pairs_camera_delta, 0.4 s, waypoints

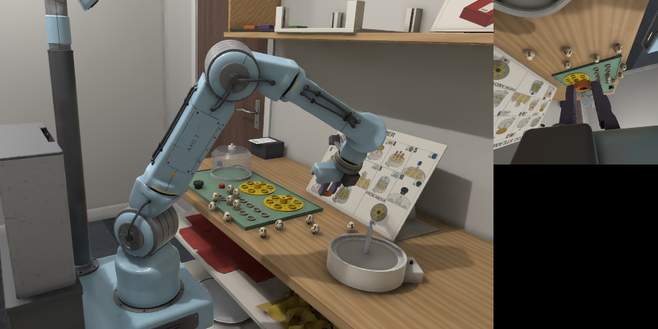R 213 62 996, -24 69 68, -91 8 -40, 22. Base. Camera 514, 4 -95 -30

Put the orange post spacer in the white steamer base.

position x=+85 y=+28 z=-106 rotation rx=+0.2 ry=-3.8 rz=-1.4 grip=-5
